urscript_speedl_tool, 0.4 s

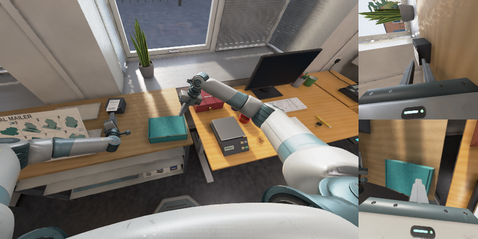R 12 616 523, -37 93 -5, 92 37 13, 0. L -449 666 544, -36 21 91, 9 98 -19, 25. Base. Head -9 52. Camera 756, 0 79 61, 100 0 0

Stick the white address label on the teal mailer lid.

speedl(in_tool([0.000, 0.000, 0.000, 0.00, 0.00, 0.00]), a=5) # right
rq_move(255) # right
speedl(in_tool([0.001, 0.000, 0.001, 0.00, 0.00, 0.00]), a=5) # left
rq_move(204) # left
set_base([0.000, 0.000, 0.000])
set_head([0.00, 0.00])
